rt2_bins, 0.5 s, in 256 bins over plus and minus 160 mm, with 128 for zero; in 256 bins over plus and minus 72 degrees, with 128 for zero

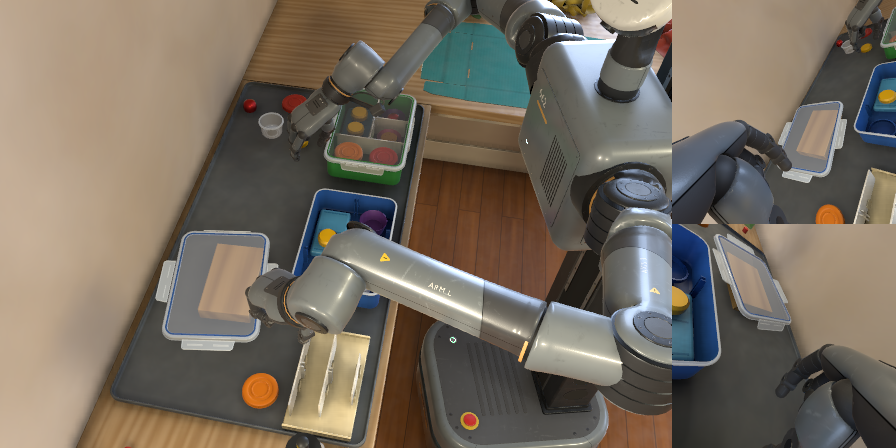R 529 -249 105, 13 -16 -98, 88 48 3, 31, tips 16 14 123, 26 79 125, 6 44 75, -13 40 67. L 581 269 264, 0 0 -100, -64 77 0, 37, tips 17 -10 123, 27 -82 125, 6 -44 74, -13 -40 67. Camera 549 785 1126, -5 -63 -78, -100 7 0

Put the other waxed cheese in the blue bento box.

0 140 43 102 128 128 125 166 128 127 128 128 129 128 128 128 128 128 128 128 128 128 128 128 128 128 157 128 128 128 128 128 128 128 128 128 128 128 128
